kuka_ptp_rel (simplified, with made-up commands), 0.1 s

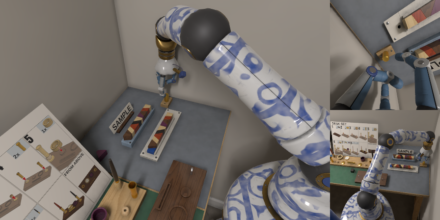R joints 26 55 -46 75 40 66 -88, 412 -444 79, 0 -1 -100, 98 22 0, 48, tips 0 28 103, 30 17 146, -29 17 146. Torso joints 580. Base. Camera 348 259 606, 8 -73 -67, -100 -9 -2

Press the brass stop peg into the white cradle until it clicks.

PTP_REL {A1 -0.01, A2 0.09, A3 0.07, A4 -0.03, A5 0.03, A6 -0.06, A7 0.06}
GRIP(27.6)
SET_thumb({thumb_x 0.0, thumb_y -19.0, thumb_z 12.5})
